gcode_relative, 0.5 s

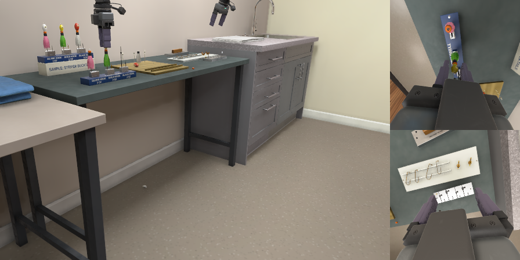R 256 -450 1043, 34 0 -94, 0 -100 0, 94. L 176 489 970, 0 0 -100, 96 -29 0, 30. Base. Camera -908 1319 1099, 56 -75 -35, -80 -60 3

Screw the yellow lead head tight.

T2 G91 G1 X0.0 Y0.0 Z0.0 A0.0 B0.0 C-1.0 S0.0
